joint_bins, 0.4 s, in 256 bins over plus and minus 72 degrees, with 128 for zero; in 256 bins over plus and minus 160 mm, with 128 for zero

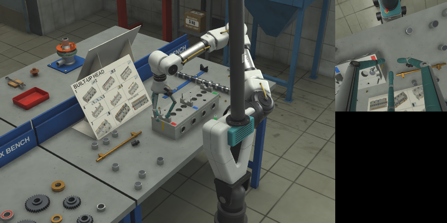R joints 129 36 -110 123 113 -77 31, 491 -84 160, 0 0 -100, 66 75 0, 43, tips 0 -28 199, 24 14 199, -24 14 200. Torso joints 279. Base. Camera -820 1219 1388, 58 -60 -54, -72 -69 -2

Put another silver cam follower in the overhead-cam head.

121 106 134 130 123 135 128 62 128 128 128 128 128 128 128 128 128 128 128 128 128
